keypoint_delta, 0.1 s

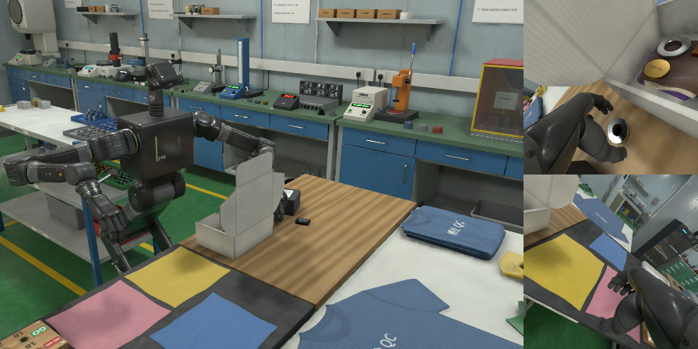R -463 683 1214, 7 100 -6, 79 -9 -61, 58, tips 15 10 124, 21 83 126, 4 83 125, -13 84 121, -27 86 109. L 49 802 1595, 0 100 0, -46 0 89, 74, tips 16 -2 124, 23 -91 125, 6 -92 125, -10 -40 66, -22 -40 59. Base. Camera 1659, 0 36 93, 100 -1 0

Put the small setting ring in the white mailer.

R500500500497500503504500497t500499500i500500500m499501501r500500500l500500500 L499511498502499497498499505t500500500i500500500m500499500r500500500l500500500 B500500500
